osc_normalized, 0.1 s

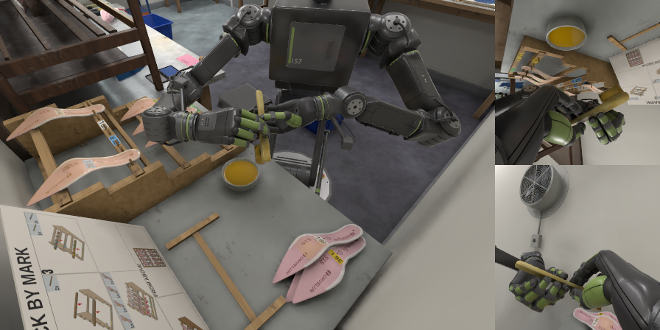R 509 -90 1032, -38 77 -52, 32 63 70, 3, tips 13 38 124, 21 54 125, 4 58 127, -10 40 66, -22 39 60. L 480 -92 1039, 59 -69 42, 17 62 77, 4, tips 14 -38 123, 22 -56 125, 4 -59 125, -13 -57 119, -28 -65 110. Base. Camera 924 -16 1387, -65 -16 -75, -23 97 -1

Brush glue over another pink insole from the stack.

[0.000, 0.000, 0.000, 0.000, 0.000, 0.000, 1.00, 0.000, 0.000, 0.000, 0.000, 0.000, 0.000, 0.000, 0.000, 0.000, 0.000, 0.000, 0.000, 0.000, 0.000, 0.000, 0.000, 0.000, 0.000, 0.000, 0.000, 0.000, 0.87, -0.013, 0.112, 0.019, -0.004, -0.050, 0.008, 0.000, 0.000, 0.000, 0.006, -0.044, 0.000, 0.000, 0.000, 0.000, 0.000, 0.000, 0.000]
